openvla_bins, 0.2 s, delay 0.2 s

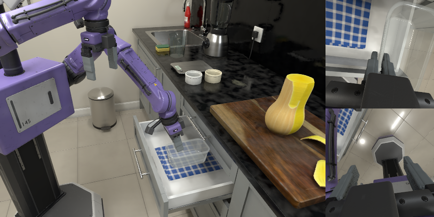R -189 -121 755, -1 85 52, -47 45 -76, 94. L 63 150 944, 29 84 46, 29 38 -88, 11. Camera 1454, 1 -86 -52

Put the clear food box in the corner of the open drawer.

128 128 128 128 128 128 255 128 156 143 128 128 128 21
